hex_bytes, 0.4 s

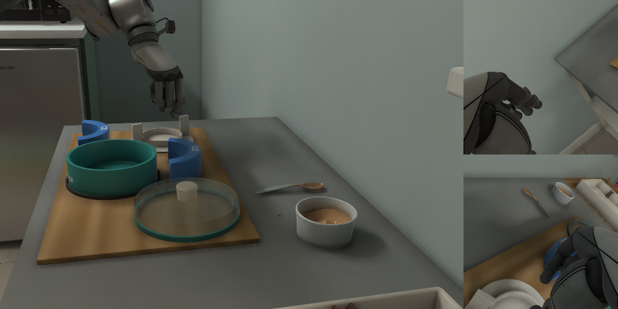R -129 277 954, 1 100 3, 58 2 -82, 16, tips 16 28 122, 18 74 123, 7 47 80, -11 43 71. L -290 161 1260, 0 100 0, -99 0 -11, 104, tips 9 10 133, 25 -112 135, 6 -113 135, -11 -113 131. Base. Camera 1118, 1 36 93, 100 -2 0

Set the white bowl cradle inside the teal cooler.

7C770C7F47CB7C97C2D7B8008008008008008008008008008008008007FE7FF802800800800000800800800800800800800800800800800800800800800
